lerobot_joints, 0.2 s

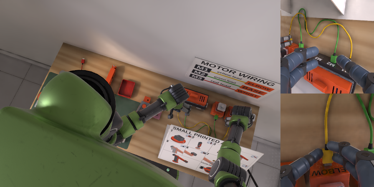R joints -8 18 49 -34 -63 -91, 540 -194 34, -8 13 -99, -39 91 15, 9, tips 0 -15 144, 12 8 146, -12 14 147. L joints -19 -8 98 -5 -95 -52, 404 56 136, 17 -52 -84, -29 79 -54, 29, tips 0 23 145, 12 -22 146, -12 -22 146. Torso joints 816. Base. Camera 83 68 1285, 21 18 -96, 63 -77 -1
{"right_j1.pos": -7.8, "right_j2.pos": 18.1, "right_j3.pos": 49.0, "right_j4.pos": -34.4, "right_j5.pos": -63.2, "right_j6.pos": -91.3, "right_grip.pos": 7, "right_thumb_x.pos": 0.0, "right_thumb_y.pos": -15.1, "right_thumb_z.pos": 144.4, "right_index_x.pos": 11.5, "right_index_y.pos": 8.1, "right_index_z.pos": 146.3, "right_middle_x.pos": -11.5, "right_middle_y.pos": 14.1, "right_middle_z.pos": 146.8, "left_j1.pos": -18.8, "left_j2.pos": -8.5, "left_j3.pos": 98.2, "left_j4.pos": -4.9, "left_j5.pos": -94.8, "left_j6.pos": -52.2, "left_grip.pos": 23, "left_thumb_x.pos": 0.0, "left_thumb_y.pos": 23.5, "left_thumb_z.pos": 145.3, "left_index_x.pos": 11.5, "left_index_y.pos": -22.2, "left_index_z.pos": 146.5, "left_middle_x.pos": -11.5, "left_middle_y.pos": -22.2, "left_middle_z.pos": 146.3, "t1.pos": 816.3, "forward.pos": 0.0, "left.pos": 0.0, "turn_left.pos": 0.0}

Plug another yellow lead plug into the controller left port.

{"right_j1.pos": -7.9, "right_j2.pos": 18.5, "right_j3.pos": 48.6, "right_j4.pos": -34.4, "right_j5.pos": -63.0, "right_j6.pos": -91.1, "right_grip.pos": 0, "right_thumb_x.pos": 0.0, "right_thumb_y.pos": -2.2, "right_thumb_z.pos": 139.4, "right_index_x.pos": 11.5, "right_index_y.pos": -2.4, "right_index_z.pos": 142.0, "right_middle_x.pos": -11.5, "right_middle_y.pos": 2.1, "right_middle_z.pos": 141.8, "left_j1.pos": -18.6, "left_j2.pos": -8.4, "left_j3.pos": 98.1, "left_j4.pos": -4.9, "left_j5.pos": -94.8, "left_j6.pos": -52.4, "left_grip.pos": 23, "left_thumb_x.pos": 0.0, "left_thumb_y.pos": 23.7, "left_thumb_z.pos": 145.7, "left_index_x.pos": 11.5, "left_index_y.pos": -22.9, "left_index_z.pos": 146.3, "left_middle_x.pos": -11.5, "left_middle_y.pos": -22.1, "left_middle_z.pos": 146.3, "t1.pos": 816.2, "forward.pos": 0.2, "left.pos": 0.1, "turn_left.pos": 0.0}
